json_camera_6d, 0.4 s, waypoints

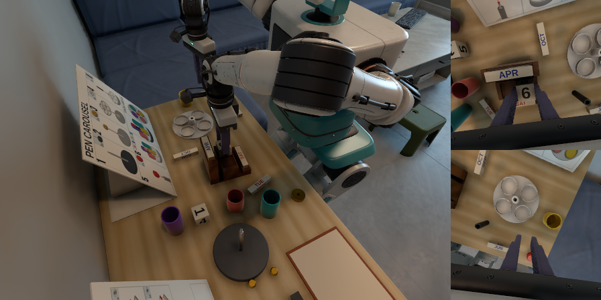R -82 -253 909, 4 66 75, -60 -59 54, 23. L -7 -16 759, 3 65 76, -30 -72 63, 39. Base. Camera 1404, -4 -66 -75
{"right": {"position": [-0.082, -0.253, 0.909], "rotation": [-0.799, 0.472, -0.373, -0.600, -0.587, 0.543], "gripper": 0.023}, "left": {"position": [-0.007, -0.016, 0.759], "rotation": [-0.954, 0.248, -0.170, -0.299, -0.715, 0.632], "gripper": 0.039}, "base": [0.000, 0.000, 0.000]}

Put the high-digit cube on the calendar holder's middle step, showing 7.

{"right": {"position": [-0.082, -0.253, 0.910], "rotation": [-0.799, 0.472, -0.373, -0.600, -0.587, 0.543], "gripper": 0.023}, "left": {"position": [-0.007, -0.017, 0.759], "rotation": [-0.954, 0.248, -0.170, -0.299, -0.715, 0.632], "gripper": 0.054}, "base": [0.000, 0.000, 0.000]}
